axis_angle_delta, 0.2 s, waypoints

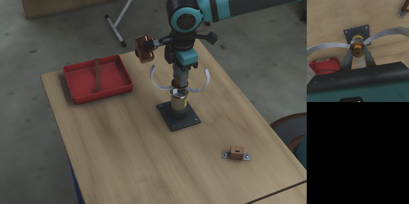R 593 -91 152, 0 0 -100, -15 99 0, 31. Camera 907 810 988, -18 -69 -70, -97 25 0

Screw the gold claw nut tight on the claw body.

position: 0.0 0.0 0.0; rotation: 0.00 0.00 -1.00 48.3; gripper: 0.0
